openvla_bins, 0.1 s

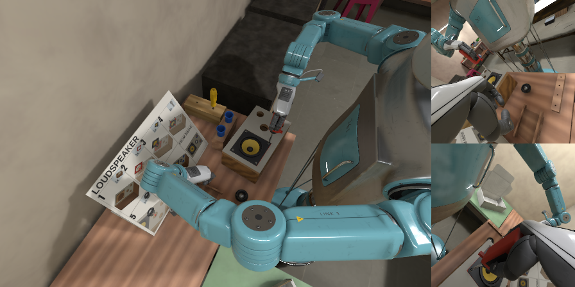R 213 -73 807, -3 53 85, -40 77 -50, 35, tips 15 19 124, 20 69 125, 3 70 125. L -49 140 763, -1 50 86, -83 47 -28, 5, tips 17 -33 107, 18 -61 108, 6 -44 74. Base. Camera 1734, 0 -50 -87

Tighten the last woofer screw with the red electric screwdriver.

128 128 128 128 128 129 54 128 128 128 128 128 128 128 128 128 128 128 128 128 128 128 12 128 128 128 128 128 128 128 128 128 128 128 128
